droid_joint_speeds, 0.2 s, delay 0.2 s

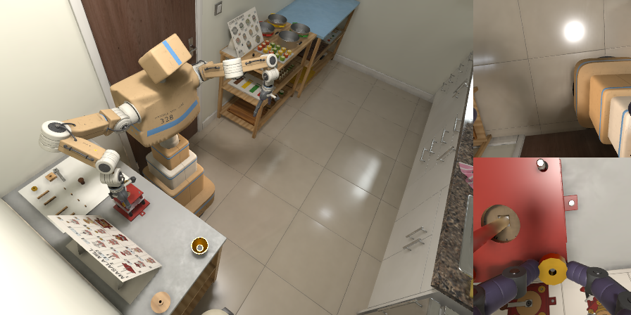R joints -6 119 -2 126 -65 17 134, 256 -477 143, 0 0 -100, 100 -6 0, 19, tips 0 -18 146, 0 18 146. L joints 127 -13 104 93 84 34 -77, 385 414 254, 0 0 -100, 0 -100 0, 126, tips 0 75 146, 0 -74 147. Torso joints 493. Base. Camera 933 -660 1305, -32 52 -79, 77 63 10

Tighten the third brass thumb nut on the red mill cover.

[0.04, 0.00, -0.02, 0.01, -0.01, 0.02, 0.04, 0.97, 0.000, -0.014, 0.008, 0.000, 0.023, 0.007, 0.00, 0.00, 0.00, 0.00, 0.00, 0.00, 0.00, 0.00, 0.000, 0.000, 0.000, 0.000, 0.000, 0.000, 0.000, 0.000, 0.000, 0.00]
